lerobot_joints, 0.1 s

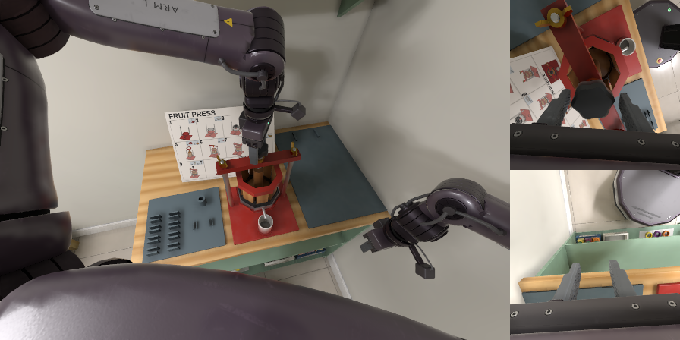R joints 64 76 -86 123 -75 -17 110, 338 -301 129, 0 0 -100, -41 91 0, 40. L joints 124 20 -118 100 -69 28 71, 477 74 326, 1 0 -100, -99 11 -1, 67. Torso joints 828. Base. Head 11 54. Camera 127 12 729, 57 11 -82, 19 -98 0
{"right_j1.pos": 63.5, "right_j2.pos": 75.8, "right_j3.pos": -86.0, "right_j4.pos": 122.8, "right_j5.pos": -74.5, "right_j6.pos": -17.1, "right_j7.pos": 110.3, "right_grip.pos": 36, "left_j1.pos": 123.9, "left_j2.pos": 20.3, "left_j3.pos": -118.1, "left_j4.pos": 100.3, "left_j5.pos": -69.4, "left_j6.pos": 27.8, "left_j7.pos": 71.2, "left_grip.pos": 61, "t1.pos": 828.2, "forward.pos": 0.0, "left.pos": 0.0, "turn_left.pos": 0.0, "pan.pos": 11.2, "tilt.pos": 54.4}

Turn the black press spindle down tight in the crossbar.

{"right_j1.pos": 63.5, "right_j2.pos": 75.9, "right_j3.pos": -86.0, "right_j4.pos": 122.9, "right_j5.pos": -74.4, "right_j6.pos": -17.2, "right_j7.pos": 110.3, "right_grip.pos": 36, "left_j1.pos": 124.0, "left_j2.pos": 20.4, "left_j3.pos": -118.0, "left_j4.pos": 100.5, "left_j5.pos": -69.5, "left_j6.pos": 27.8, "left_j7.pos": 71.3, "left_grip.pos": 42, "t1.pos": 828.2, "forward.pos": 0.1, "left.pos": 0.1, "turn_left.pos": 0.0, "pan.pos": 11.2, "tilt.pos": 54.4}
